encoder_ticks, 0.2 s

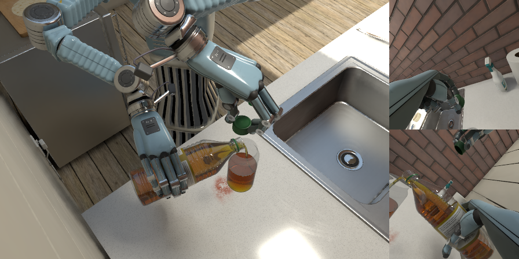R joints 93 35 -82 91 -144 40 -111, 629 154 166, 22 14 -97, 77 58 26, 78, tips 16 40 128, 24 134 128, 6 135 128, -12 136 123, -27 140 106. L joints 122 52 -98 65 76 -115 103, 592 297 371, 0 0 -100, -16 -99 0, 29, tips 16 -67 127, 25 -112 127, 7 -112 127, -10 -65 58, -22 -62 51. Torso joints 418. Camera 994 320 867, -58 -17 -80, -24 97 -3
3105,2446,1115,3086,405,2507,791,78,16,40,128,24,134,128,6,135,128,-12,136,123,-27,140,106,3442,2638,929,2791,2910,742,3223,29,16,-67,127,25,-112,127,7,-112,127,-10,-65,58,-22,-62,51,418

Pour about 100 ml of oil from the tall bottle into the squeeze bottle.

3116,2448,1112,3089,414,2512,784,64,16,48,129,24,125,128,6,131,127,-12,134,123,-27,139,107,3442,2639,929,2794,2911,741,3224,14,18,-81,124,25,-103,126,7,-102,125,-10,-65,57,-21,-62,51,419
